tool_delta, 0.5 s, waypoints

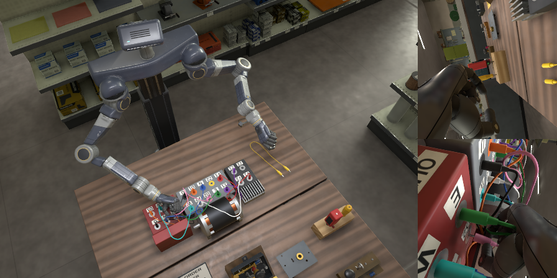R -240 1505 516, 30 50 -81, 95 -8 30, 2, tips 17 34 107, 18 56 108, 7 45 63, -10 43 56, -22 42 51. L 269 1385 859, 84 53 -11, 13 0 99, 14, tips 17 -26 106, 17 -68 108, 6 -43 74, -10 -41 65, -21 -39 60. Base. Camera 1587, -5 84 54, 100 5 0

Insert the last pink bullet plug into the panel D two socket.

R505500497501500498499t504521487i505480486m500499500r500500500l501499501 L500499500501500501501t500500500i500499500m500500501r500500500l500500500 B500500500
